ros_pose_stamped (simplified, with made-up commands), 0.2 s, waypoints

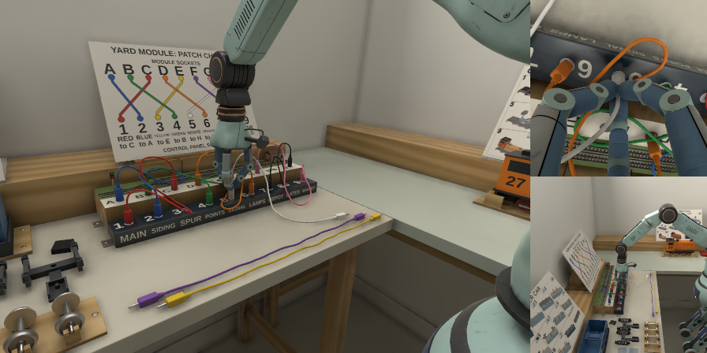R 555 8 70, 1 0 -100, 24 97 0, 3, tips 0 -9 146, 7 4 145, -9 5 145. Base. Camera -39 349 326, 76 -56 -33, -58 -81 4
pose: {position: {x: 0.5546, y: 0.0081, z: 0.0700}, orientation: {x: 0.120, y: 0.993, z: 0.001, w: 0.005}}
gripper: {position: 0.0026}
thumb: {thumb_x: 0.0000, thumb_y: -0.0095, thumb_z: 0.1460}
index: {index_x: 0.0074, index_y: 0.0043, index_z: 0.1454}
middle: {middle_x: -0.0085, middle_y: 0.0050, middle_z: 0.1454}
base: {forward: 0.0000, left: 0.0000, turn_left: 0.000}

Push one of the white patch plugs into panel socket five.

pose: {position: {x: 0.5531, y: 0.0076, z: 0.0630}, orientation: {x: 0.121, y: 0.993, z: 0.000, w: 0.000}}
gripper: {position: 0.0000}
thumb: {thumb_x: 0.0000, thumb_y: -0.0065, thumb_z: 0.1440}
index: {index_x: 0.0034, index_y: 0.0023, index_z: 0.1434}
middle: {middle_x: -0.0035, middle_y: 0.0020, middle_z: 0.1434}
base: {forward: 0.0001, left: 0.0000, turn_left: 0.000}
